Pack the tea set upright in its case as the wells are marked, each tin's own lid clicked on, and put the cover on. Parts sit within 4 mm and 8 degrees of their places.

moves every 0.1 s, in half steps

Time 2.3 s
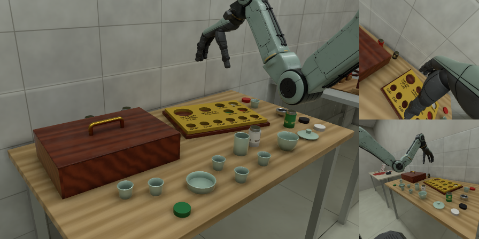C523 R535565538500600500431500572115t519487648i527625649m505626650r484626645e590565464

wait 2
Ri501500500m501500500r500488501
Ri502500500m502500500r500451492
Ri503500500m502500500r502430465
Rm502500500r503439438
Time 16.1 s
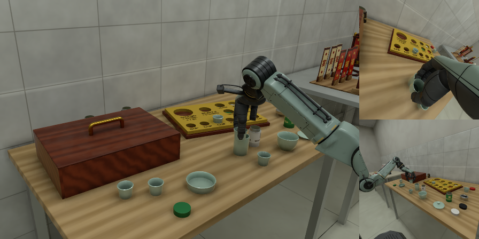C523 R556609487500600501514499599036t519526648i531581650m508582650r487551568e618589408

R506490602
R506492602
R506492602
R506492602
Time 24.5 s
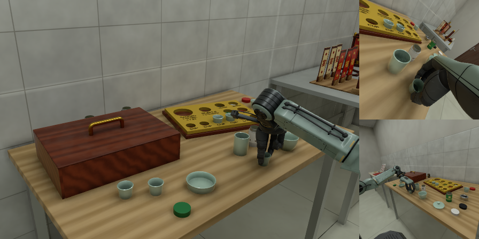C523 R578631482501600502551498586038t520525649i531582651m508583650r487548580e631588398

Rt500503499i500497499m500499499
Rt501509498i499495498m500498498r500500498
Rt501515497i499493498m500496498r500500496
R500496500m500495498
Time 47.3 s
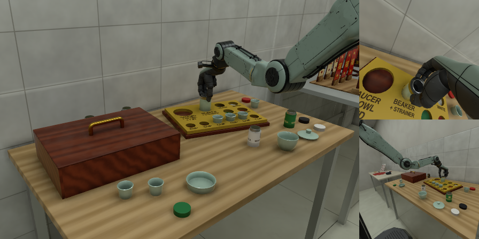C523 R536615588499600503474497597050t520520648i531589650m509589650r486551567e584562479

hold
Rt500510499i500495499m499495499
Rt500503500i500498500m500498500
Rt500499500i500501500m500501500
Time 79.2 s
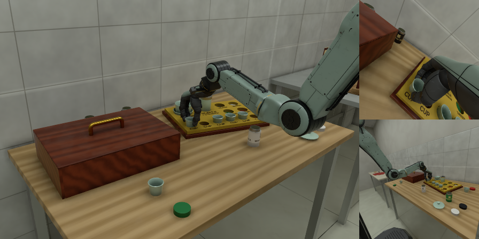C523 R518627541500600503446498584035t520527649i531581650m508582650r486552567e589581448

R500514500
R500506500
hold
hold
Rt501506499i500497499m500497499
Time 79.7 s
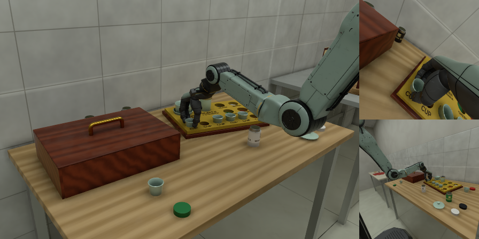C523 R518628541500600503446497584035t520527649i531581650m508582650r486552567e589581448

R500502500500502500500t501500500i500499500m500499500
Rt500499500i500501500m500501500
R498502499500500500500t500499500
Rt500499500i500501500m500501500
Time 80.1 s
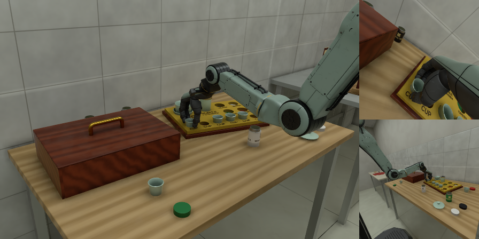C523 R518628541500600503447498585038t520526649i531583650m508583650r486552567e589581448

R501502498t500498500i500501500m500501500
Rt500494500i500506500m500505500r500500501
R500498500t500490500i500511500m500511500r500498505
R500476500t500486500i500511500m500512500r500496508
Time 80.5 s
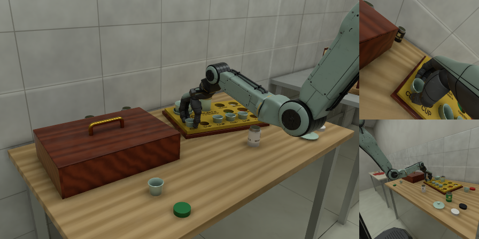C523 R518628541500600502447498585048t520522649i531589650m508589650r486552568e589581448

R498452493t500491500m500507500r500497508
R491436467t500498500r500499507
R483432438t500503500r500500505
R478442416
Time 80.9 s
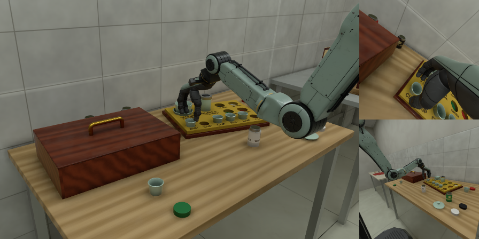C523 R516615534499600503447497585062t520515649i531595650m508596650r486549578e588582445

R475460403
R474472398
R471480395
R471484395
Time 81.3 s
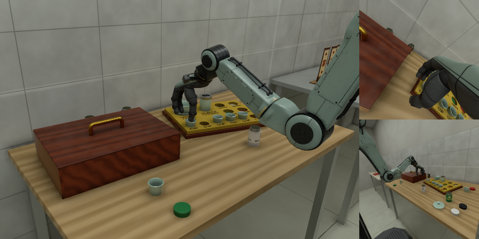C523 R510608512499600503447497585060t520516649i531596650m508596650r486549579e590585435

R472486394
R471488392
R471490392
R472490394497498500500
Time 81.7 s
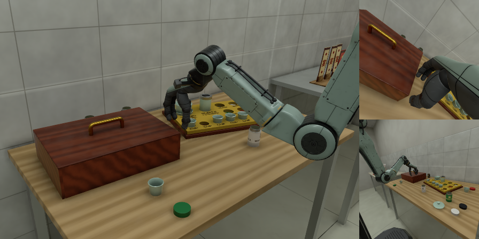C523 R504605489499600504447497585060t520516649i531596650m508596650r486549579e592586427

R472490394
R471492392497500500500
R471496392
R471504392
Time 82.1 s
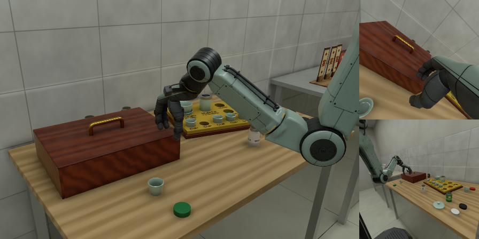C523 R498603465499600503447497585060t520516649i531596650m508596650r486549579e592587421

R471516395
R473534402
R476552412
R481570434
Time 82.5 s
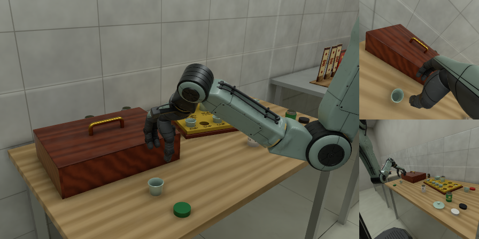C523 R492610443499600503447497585060t520516649i531596650m508596650r486549579e591587416

R490578458
R496564479
R499540494
R500518500
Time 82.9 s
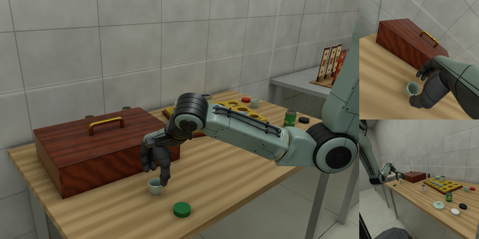C523 R490624437499600502447498585060t520516649i531596650m508596650r486549579e594587415

R500506500499500502500
hold
hold
R499516502t500502500i500498500m500498500
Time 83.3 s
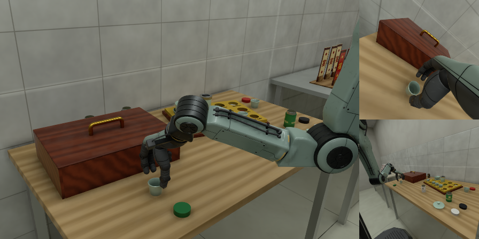C523 R490625437499600502447498585060t520516649i531596650m508596650r486549579e595588415

R496534502t500505500i500495500m500495500
R497534500i500495500m500495500
R500522500t500505500i500495500m500495500
R500512500t500504500i500495500m500495500
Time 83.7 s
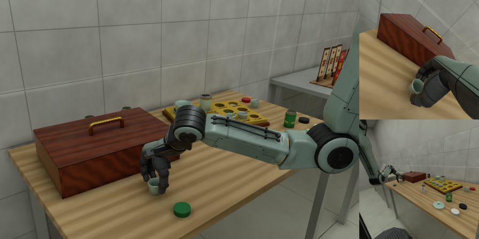C523 R490631438499600502447498585050t520521649i531590650m508591650r486549579e595588415

Rt500504500i500495500m500495500
Rt500504500i500495500m500495500
Rt500504500i500495500m500495500
Rt500504500i500495500m500495500
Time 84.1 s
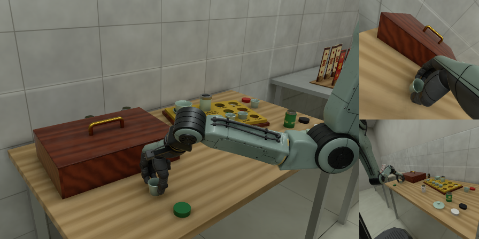C523 R489631438499600502447498585040t520525649i531584650m508585650r486549579e595588415

Rt499500500i500494500m500499500
Ri500498500
Rt500506499i499498499m500497499
Rt501512498i499497499m500495498r500500497
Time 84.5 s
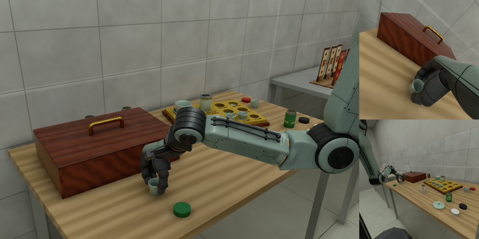C523 R489631438499600502447498585038t519525649i531581650m508583650r486549579e595588415

R500496500t501509498i499498499
R502480501t501509498i500497499r500500496
R500458503i500496499r500500497
R503432510r500500497
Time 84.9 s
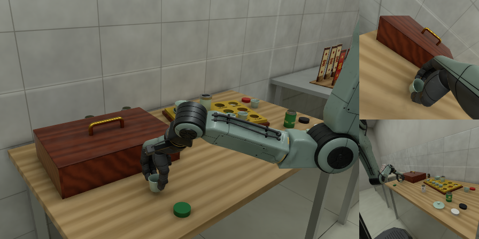C523 R490627438498600502447498585036t520527648i531582650m508583650r486549575e595588415

R507414521m500495499r500501497
R514412537t501509499r500501497
R522418553t501511498i499495499m500494498r500501497
R528434571t501512498r500501497
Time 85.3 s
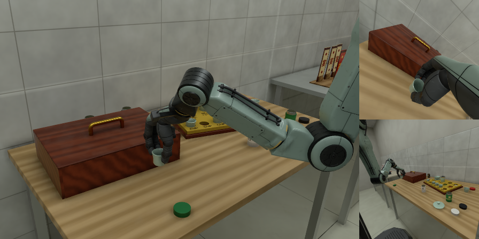C523 R493608445498600502447497585036t520527648i531581650m508583650r486550571e592587417

R531450583i499494499m499493498r500501497
R533466590t501513498r500501497
R535478594r500501498
R537492595m500494498
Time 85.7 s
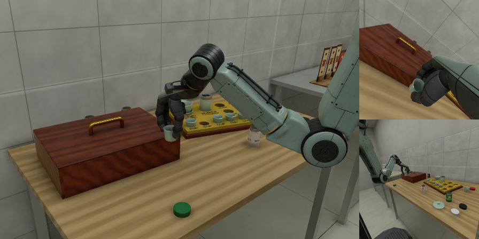C523 R500600465499600501447498585036t520527649i531581650m508582650r486551568e592587421

R537498595
R537502595
R537504595
R537504595
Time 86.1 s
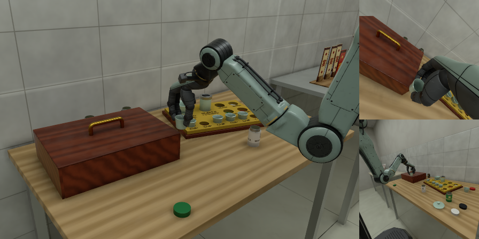C523 R508600486499600501447498585036t520527649i531581650m508583650r486551567e594587426

R537504595
R537504595
R537504595
R537506595
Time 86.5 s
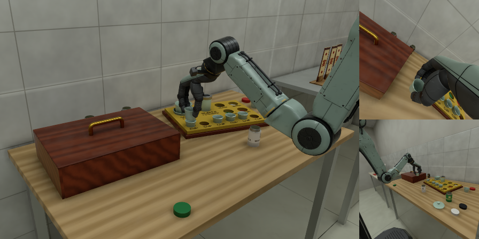C523 R516601508499600501447498585036t520527649i531581650m508583650r486551567e593586433

R537508595
R537512595
R536518593
R536526590
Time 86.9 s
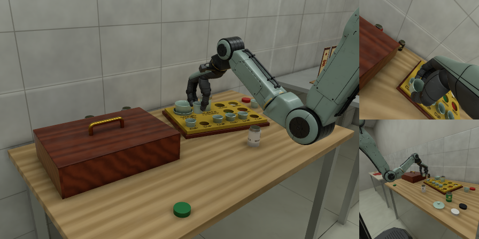C523 R524604529499600501447498585036t520527649i531581650m508583650r486551567e592583443

R533536587
R527554575
R522566559
R514562534
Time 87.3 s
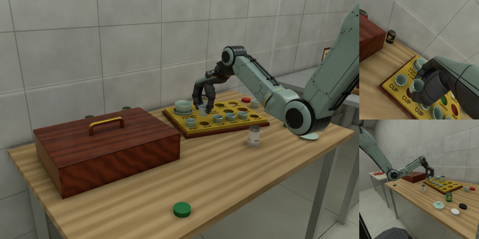C523 R531615546499600501447499585036t520527649i531581650m508583650r486551567e593581450

R504546511
R500526500
R498510499
hold
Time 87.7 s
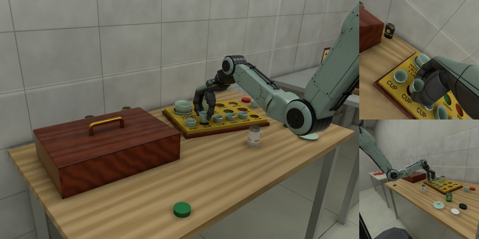C523 R532622548499600502447498585036t520527649i531581650m508583650r486551567e594581450

hold
hold
R501502496
R501506493502500501500
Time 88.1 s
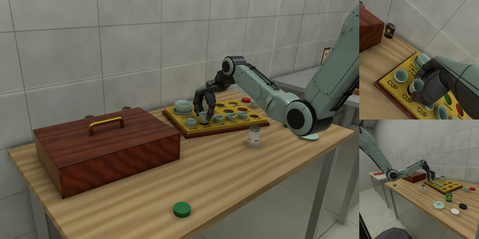C523 R532622547499600502447497585036t520527649i531581650m508583650r486551567e594582449

R501518496
R501528498
R500526500
R500516500
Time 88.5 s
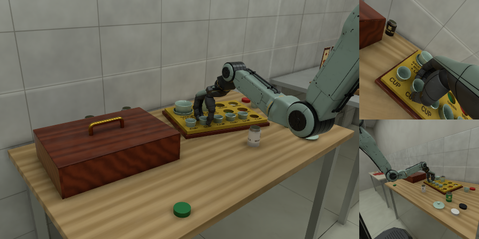C523 R532627547498600502447497585036t520527649i531581650m508583650r486551567e594582448

hold
hold
Rt500509498i499496499m500495499
Rt500503500i500498500m500498500
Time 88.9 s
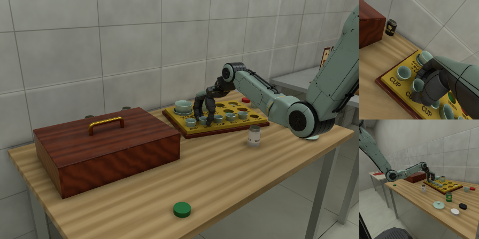C523 R532628547498600503447497585036t520527649i531581650m508583650r486551567e594582448

Rt500499500i500501500m500501500
hold
Rt500499500i500501500
Rt500499500i500501500m500501500
Rt500497500i500503500m500503500
R500498500t500492500i500508500m500508500r500499503
R500478500t500490500i500508500r500497507
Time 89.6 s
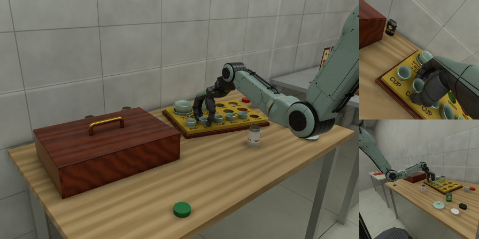C523 R532627547498600502447497585049t520521649i531588650m508590650r486551569e594582448

R498452496t500494500r500497508
R495430478t500499500r500498508
R492422453t500503500r500500505
R487436426r500500504
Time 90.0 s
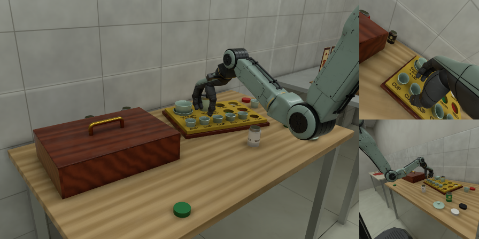C523 R530612540498600503447496585054t520519649i531592650m508593650r486548578e594583446

R484456408
R483474399
R482486394
R481496393
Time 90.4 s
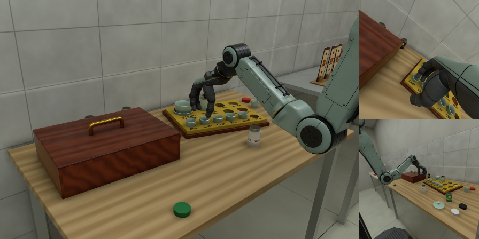C523 R526607517498600503447496585053t520520649i531592650m508593650r486548580e597586434

R482502394
R482506394
R481506393
R481506393
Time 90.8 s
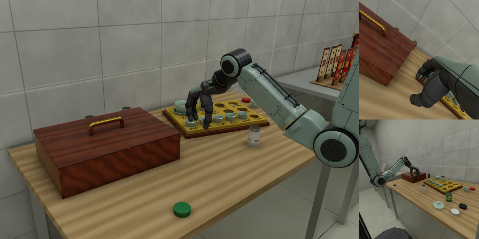C523 R522607494498600503447496585053t520520649i531592650m508593650r486548580e604588423

R482506394
R482506394
R482506394
R481506395
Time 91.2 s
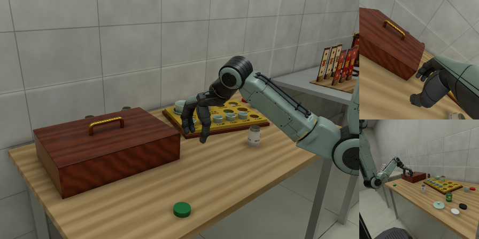C523 R519609471498600504447496585053t520520649i531592650m508593650r486548580e611589416

R481506395
R479508394
R481510393
R482514394
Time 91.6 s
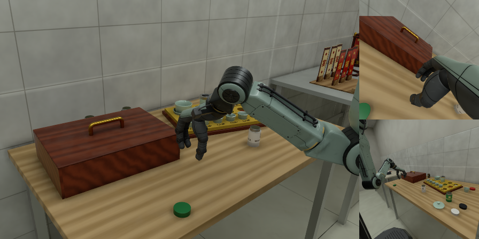C523 R514610447498600504447496585053t520520649i531592650m508593650r486548580e614589415

R481518395
R481526398
R480536403
R484554414
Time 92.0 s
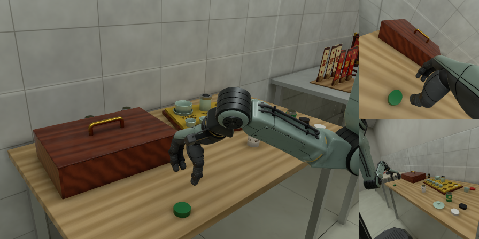C523 R510617425498600504447496585053t520520649i531592650m508593650r486548580e612589416

R488568429
R491564457
R497550482
R498528496
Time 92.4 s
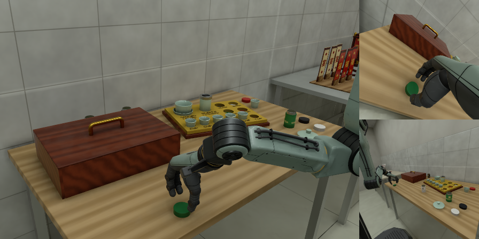C523 R509629417498600503447496585053t520520649i531592650m508593650r486548580e611589415

R500510500
hold
R500500500498500499500
hold
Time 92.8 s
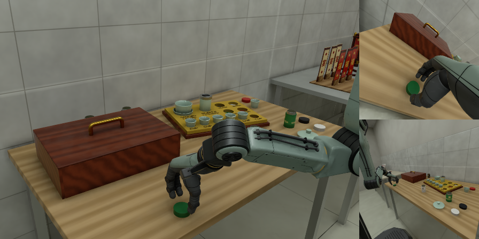C523 R509630417499600502447498585053t520520649i531592650m508593650r486548580e611589415

hold
R498510499
R497520498
R497522500
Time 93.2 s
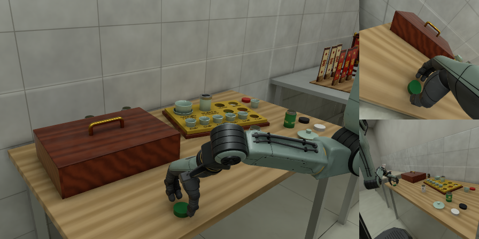C523 R509633417499600502447498585053t520520649i531592650m508593650r486548580e611589415

R499520502
R500514500
R500510500
hold
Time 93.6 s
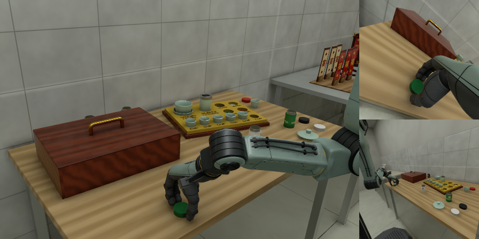C523 R509635417499600502447498585053t520520649i531592650m508593650r486548580e611589415

hold
Rt500501500i500497500m500498500
Rt500505500i500494500m500494500
hold
Ri500494500m500494500
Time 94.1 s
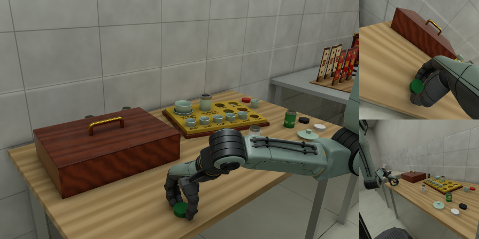C523 R509635417499600502447498585045t520523649i531586650m508587650r486548580e611589415

Rt500504500i500494500m500494500
Rt500504500i500494500m500494500
Rt500501500i500498500m500499500
Rt501514497i499493498m500495497r500501498
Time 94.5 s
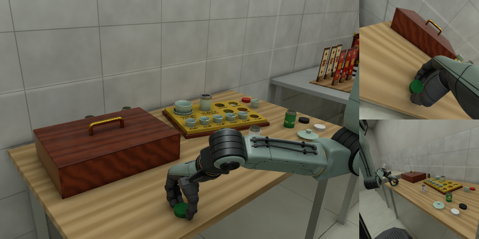C523 R509635417499600502447498585042t520523649i531583651m508584651r486548580e611589415

Rt502528493i498487496m500488495r500500496
Rt503538488i498482494m499483493
R500498500t503536489r500500496
R502480501t503537489i497481495m500482494r500500497
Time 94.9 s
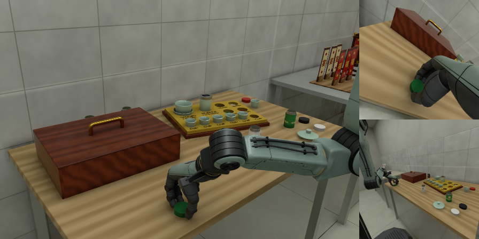C523 R509635417499600502447498585037t519526648i532582650m507583649r486548575e611589415

R502458504r500500497
R508432516r500501497
R516416531
R529422551500502500500t504537488r500501497
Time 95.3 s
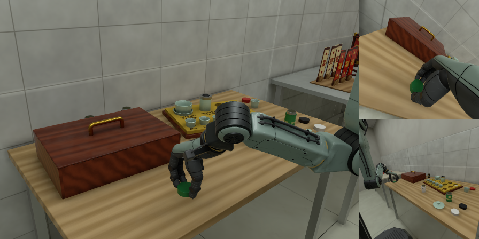C523 R511619422498600502447498585038t519525649i531582650m508583650r486549571e612589415

R538436568500506500500
R545450582501506498500r500501497
R547464589501508498500
R549478593501510498500
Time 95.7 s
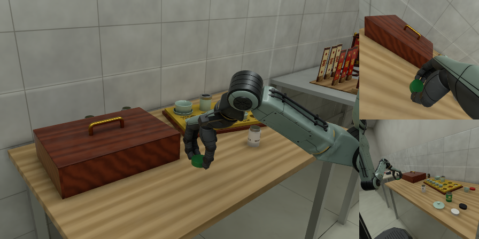C523 R521609440499600501452498587038t519526648i531582650m508583650r486550568e617589416

R549486593501510498500r500501499
R551492594503508500500
R551494594502510501500
R550496591503510500500
